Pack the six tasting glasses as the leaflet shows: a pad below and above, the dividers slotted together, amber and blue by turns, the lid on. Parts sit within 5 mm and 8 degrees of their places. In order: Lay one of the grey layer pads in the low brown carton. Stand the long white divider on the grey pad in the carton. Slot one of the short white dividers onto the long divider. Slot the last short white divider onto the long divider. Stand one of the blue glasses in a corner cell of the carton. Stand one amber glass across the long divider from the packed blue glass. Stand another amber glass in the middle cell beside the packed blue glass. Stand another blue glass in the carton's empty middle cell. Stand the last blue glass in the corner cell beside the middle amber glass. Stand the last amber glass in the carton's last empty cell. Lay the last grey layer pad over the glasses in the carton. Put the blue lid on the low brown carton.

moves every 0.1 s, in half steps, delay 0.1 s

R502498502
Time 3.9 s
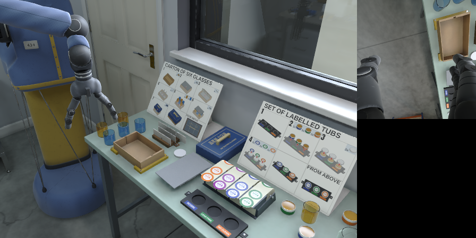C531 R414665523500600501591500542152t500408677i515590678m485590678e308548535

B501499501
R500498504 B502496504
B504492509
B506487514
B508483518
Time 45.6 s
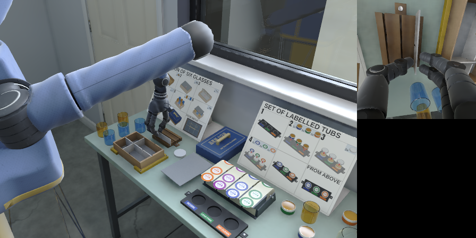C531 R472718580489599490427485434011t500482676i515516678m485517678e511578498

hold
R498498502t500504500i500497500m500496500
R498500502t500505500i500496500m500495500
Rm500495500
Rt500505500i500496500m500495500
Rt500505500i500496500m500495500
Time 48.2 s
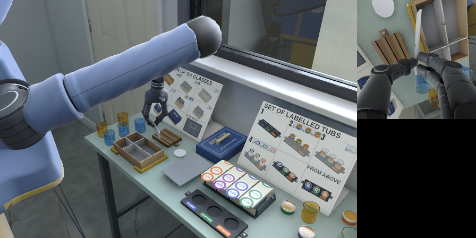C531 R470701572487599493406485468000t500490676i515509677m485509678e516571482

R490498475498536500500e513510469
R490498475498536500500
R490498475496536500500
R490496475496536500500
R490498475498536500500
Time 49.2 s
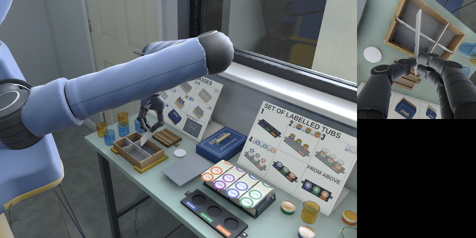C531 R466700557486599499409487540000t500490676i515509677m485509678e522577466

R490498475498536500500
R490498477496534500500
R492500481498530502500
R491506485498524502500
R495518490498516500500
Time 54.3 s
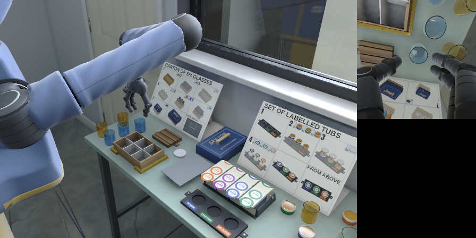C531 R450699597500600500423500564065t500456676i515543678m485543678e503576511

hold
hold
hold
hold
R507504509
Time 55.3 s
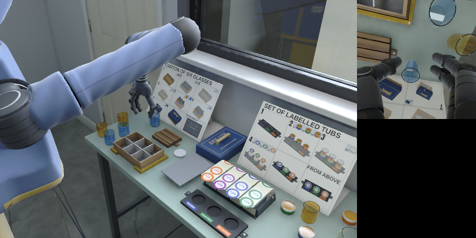C531 R455706603500600500423500564065t500456676i515543678m485543678e502580514

R505534506
R498528502
R496516500
hold
hold
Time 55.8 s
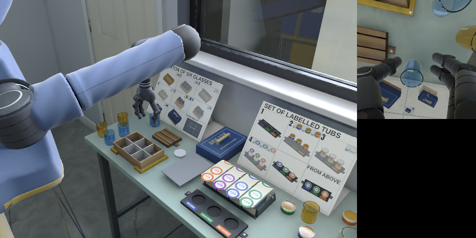C531 R459715606500600500423500564065t500456676i515543678m485543678e503586516

R498480500
R498464502
R500458504e496474496
R505464506500502500500e496478498
R523480518e498492500
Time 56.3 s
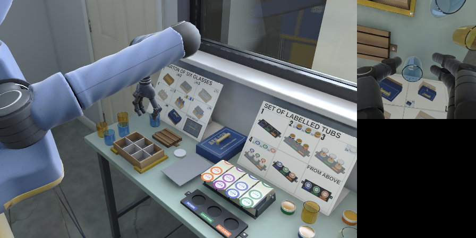C531 R459710606500600500423500564065t500456676i515543678m485543678e502582515

R536498529e495506510
R534516527
R524526520
R511532511
R502530504
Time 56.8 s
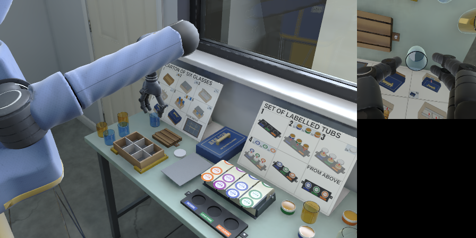C531 R467710612500600500423500564065t500456676i515543678m485543678e501583517

R498520500
hold
hold
hold
Rt500505500i500495500m500495500
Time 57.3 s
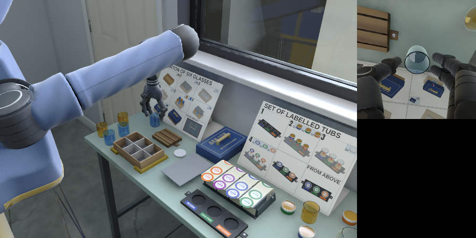C531 R468715612500600500423500564065t500456676i515543678m485543678e501586518

R498500500
Rt500505500i500495500m500495500
Rt500505500i500495500m500495500
Rt500505500i500495500m500495500
Rt500505500i500495500m500495500
Rt500501500i500499500m500499500
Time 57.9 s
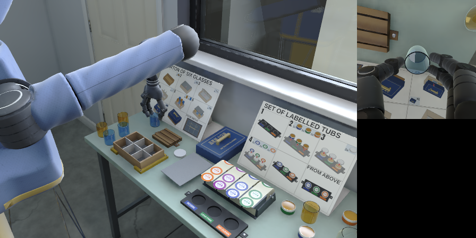C531 R468715612500600500423500564051t500463677i515536678m485536678e502586517

Rt500504499i500497499m500497499
Rt500508498i500495499m500494499
Rt500511497i500492498m500492498
R496494502
R496478502i500492498m500492498
R498460498
R499452488500498500500e501468486
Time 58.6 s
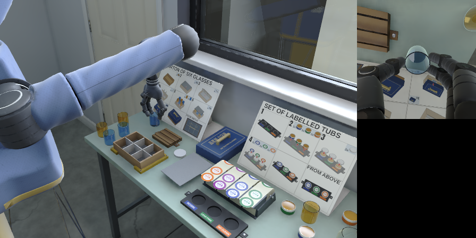C531 R467714612500600500423500564048t500465676i515535678m485535678e501585517

R496454476500492500500
R496464450500486500500
R498476422500478500500
R500482404498474500500
R499482396498472500500e533474422
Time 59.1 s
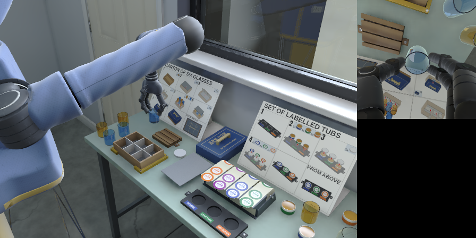C531 R468703601500600501417500556048t500465676i515535678m485535678e506577507

R497484393498472502500e531474418
R499482394498472502500e529476416
R499482396498470500500e527480414
R499484396498470500500e523480414
R499484396498472502500e522482409
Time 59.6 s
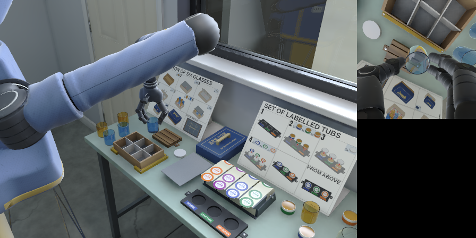C531 R468699572501600501405500531048t500465676i515535678m485535678e514569483

R499482396498472502500e518484409
R500488408498474500500e515492419
R498496426498480500500e511498437
R498512454496488500500
R498524480496494500500
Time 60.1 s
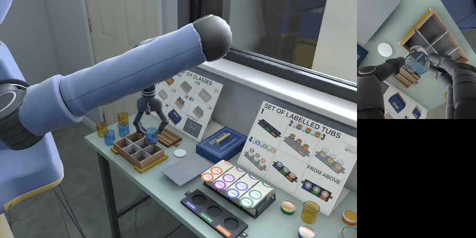C531 R469696547500600501400500509048t500465676i515535678m485535678e519565461

R499518494
hold
R496496498500500500500
R496496500
R498500500
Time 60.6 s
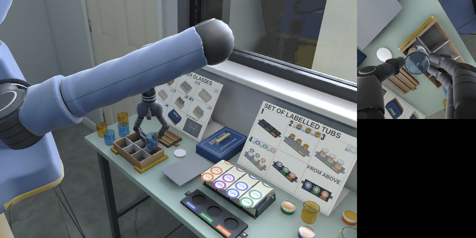C531 R469700543500600500400500504048t500465676i515535678m485535678e520567460

R498510500
R498520500
R496526500
R498530502
R498530502e505524506
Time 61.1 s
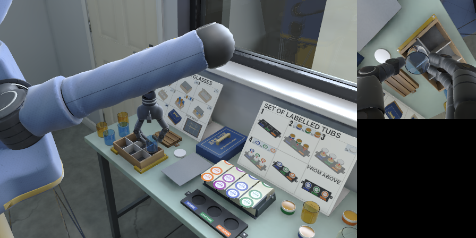C531 R469704542500600500400500504048t500465676i515535678m485535678e521570461

R496530500e506522504
R498526500e506522500
R498524502e506522502
R496512500
R496502500
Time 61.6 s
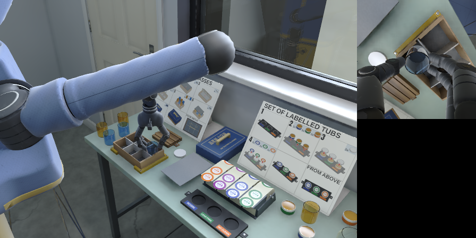C531 R469712543500600500400500504048t500465676i515535678m485535678e522576463

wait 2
Rt500508498i500494499m500494499
R498496502t500503500i500498500m500498500
Rt500499500i500501500m500501500
R498496500t500498500i500502500m500502500
Rt500497500i500503500m500503500
Rt500496500i500504500m500504500
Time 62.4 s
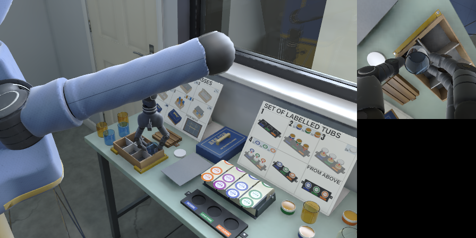C531 R469713543500600500400500504051t500463677i515536678m485537678e522576463

Rt500496500i500504500m500504500
hold
R498494502t500496500i500504500m500503500
R498480502
R496462502m500502500
R492448501
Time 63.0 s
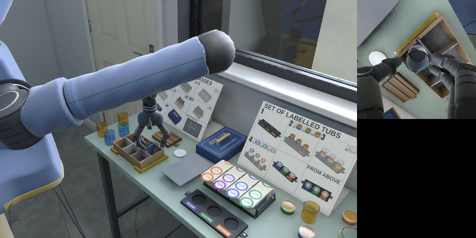C531 R469710543500600500400500504064t500456677i515542678m485542678e522575463

R487444507e491464491
R472460522e488472519
R451482536e488490549
R432496549e484502575
R419500559e476504594
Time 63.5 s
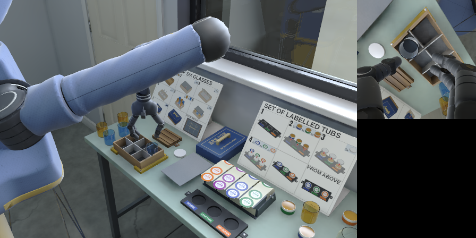C531 R461701548500600500400500504065t500456677i515543678m485543678e519567467

R414500563e472504598
R410500563e468508598
R410502563e466510594
R412502563e460510593
R414500563e459510587
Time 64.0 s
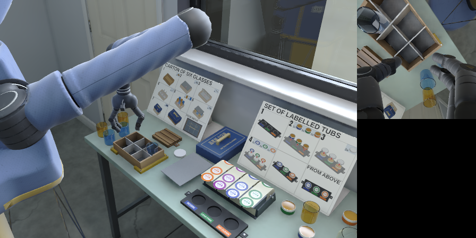C531 R438701565500600500400500504065t500456677i515543678m485543678e509568496

R413500561e455510585
R410500563e451512584
R412500563e447512582
R417502561e445514578
R421502556e448512568
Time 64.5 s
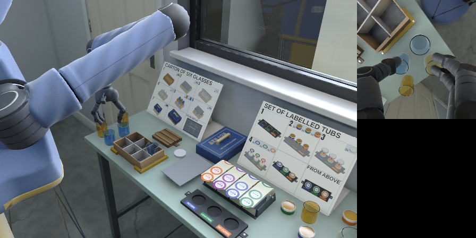C531 R414702582500600499400500504065t500456677i515543678m485543678e494570521

R436502543
R455500530
R477498514
R494498503
hold
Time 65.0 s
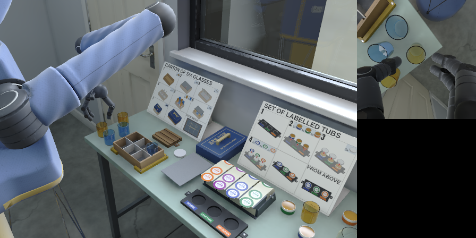C531 R402702591500600500400500504065t500456677i515543678m485543678e482572534

hold
hold
hold
R500512498
R500526498
R500538500
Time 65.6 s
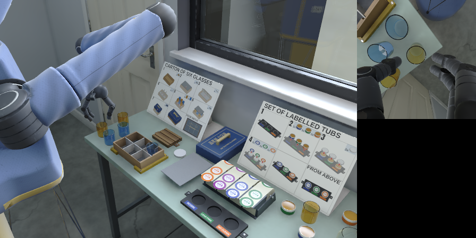C531 R402704591500600500400500504065t500456677i515543678m485543678e483573534

R500542500
R498538498
R498528500502500500500e502518504
R498516500
hold
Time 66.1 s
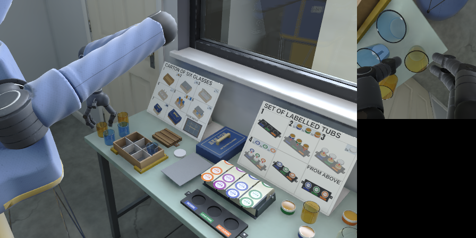C531 R402714591500600500400500504065t500456677i515543678m485543678e483580537

hold
hold
Rt500505500i500495500m500495500
R498500500
Rt500505500i500495500m500495500
Rt500505500i500495500m500495500
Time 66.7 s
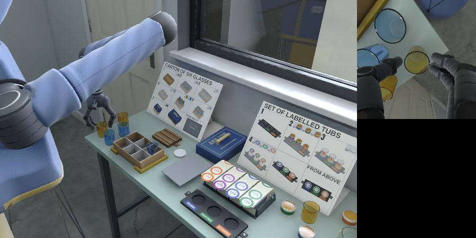C531 R402715591500600500400500504058t500459677i515540678m485540678e483580537

Rt500505500i500495500m500495500
Rt500505500i500495500m500495500
Rt500501500i500499500m500499500
Rt500504499i500498499m500498499
Rt500508498i500495499m500495499
Rt500511497i500492498m500492498
R498494500
R498480500m500492499
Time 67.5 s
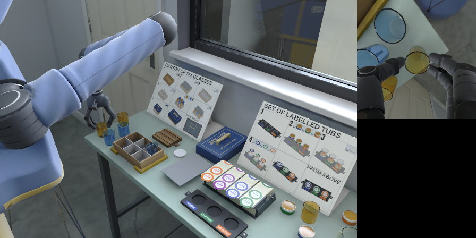C531 R402715591500600500400500504048t500464676i515535678m485535678e483580537

R498460498i500492499
R498434498
R500414496m500492498
R511418485e509440465
R525434470e522452454
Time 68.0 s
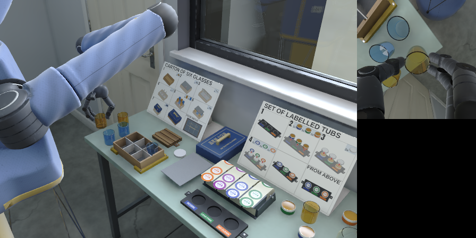C531 R403699590500600501400500504048t500464676i515535678m485535678e484572533

R542458449e541472439
R560480435e554486426
R566492425e557492418
R569494423
R567494423
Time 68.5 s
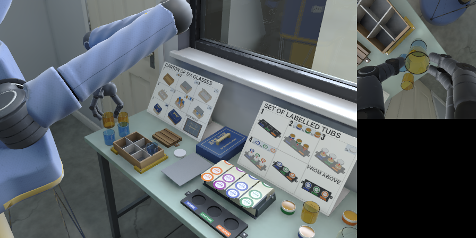C531 R418692574500600501400500504048t500464676i515535678m485535678e495563515

R567494423
R567494423e546496403
R567494423e540494401
R567494423e539496395
R569496423e537500389
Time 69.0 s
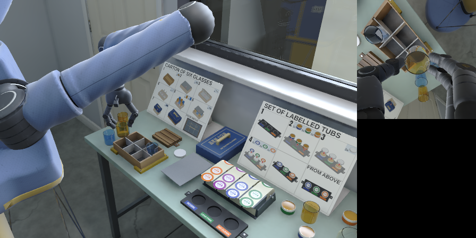C531 R437691552500600501400500504048t500464676i515535678m485535678e510562488

R569496423e531506388
R564500427e527508392
R551516440
R538532457498500498500
R520540476
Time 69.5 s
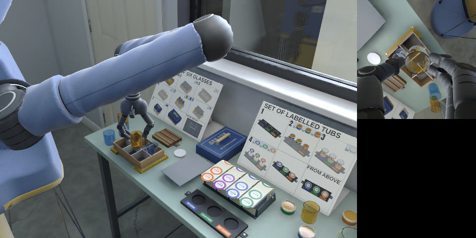C531 R455693533499600501400499504048t500464676i515535678m485535678e519564459

R507536491
R500522498
hold
hold
R496508502
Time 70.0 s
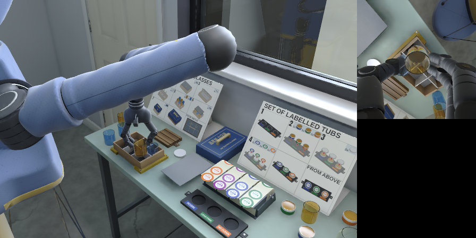C531 R457700531500600500400500504048t500464676i515535678m485535678e521570457

R498522502498500500500
R498530502
R498530502e505522506
R498530500e506522502
R496530500e508528501
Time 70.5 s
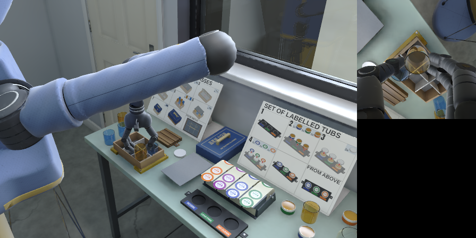C531 R457707532500600499400500504048t500464676i515535678m485535678e522574460

R496528500e508528501
R498524500e506522500
R498512500
hold
R496500502
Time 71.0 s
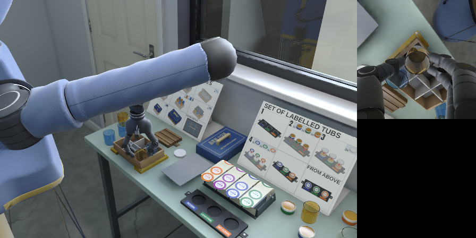C531 R457713531500600499400500504048t500464676i515534678m485534678e523579462

hold
Rt500507499i500494499m500495499
R498498502t500503500i500498500m500498500
Rt500499500i500501500m500501500
Rt500498500i500502500m500502500
Rt500497500i500504500m500503500
Rt500496500i500504500m500504500
Rt500496500i500506500m500504500
hold
R496494500t500497500i500507500m500504500
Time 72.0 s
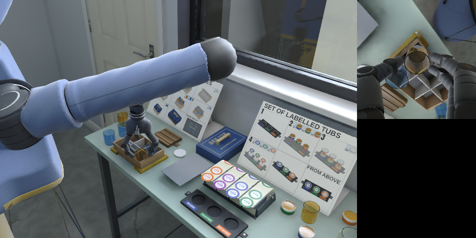C531 R457713531500600500400500504057t500459677i515539678m485539678e523579462

R496480500
R498464502i500502500
R498448504t500499500i500499500
R495444510
R486460527e491472513
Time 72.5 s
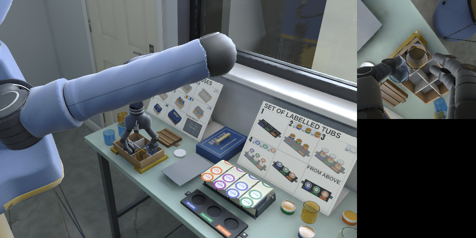C531 R457706532500600500400500504065t500456677i515544678m485542678e522574460

R480480547e488484543
R472494572500500500500e484498571
R467500588e481504585
R462500595e476508592
R462498595e472508590
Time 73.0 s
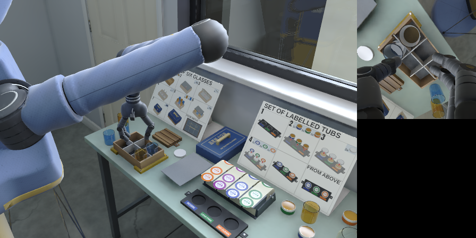C531 R451701547500600500400500504065t500456677i515543678m485542678e518570475

R462500595e471506584
R462500595
R462500597
R462500595
R462500593e462512575
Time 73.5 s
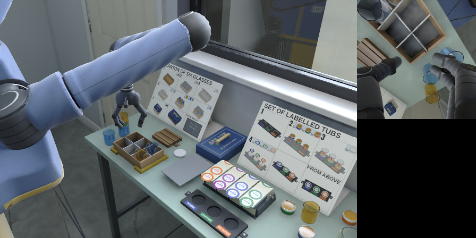C531 R441702573500600499400500504065t500456677i515543678m485542678e508572501

R464500595e456506575
R462500595e454508572
R462498593e454510568
R464498591
R467500586
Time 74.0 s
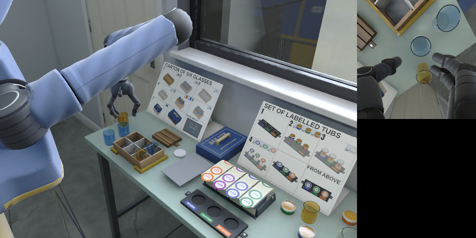C531 R431702599500600499400500504065t500456677i515543678m485542678e494574522

R475500564
R480498545
R490498521
hold
R498498498
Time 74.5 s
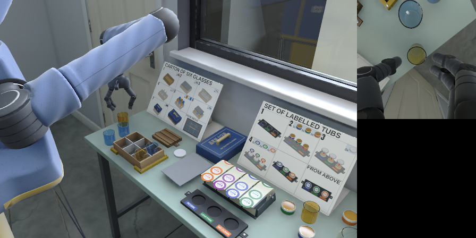C531 R425702615500600499400500504065t500456677i515543678m485542678e485576534

hold
hold
hold
R498498498
hold
hold
